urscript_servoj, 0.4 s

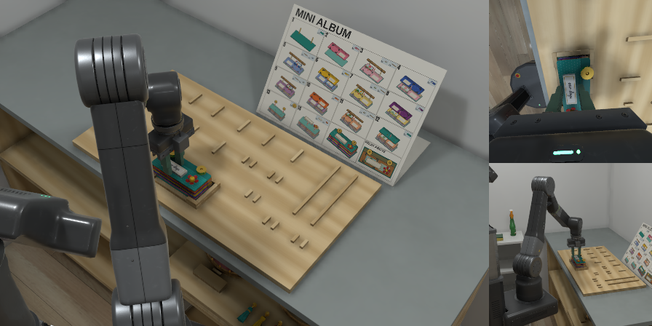R joints -29 32 96 0 52 138, 477 156 79, 0 0 -100, 95 -32 0, 29. Torso joints 415. Camera -380 -340 1145, 63 24 -74, 35 -94 0
servoj([-0.5051, 0.5634, 1.6763, -0.0024, 0.9019, 2.4068])
rq_move(187)
set_torso([0.415])

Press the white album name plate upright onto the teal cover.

servoj([-0.5099, 0.4559, 1.6489, -0.0021, 1.0369, 2.4113])
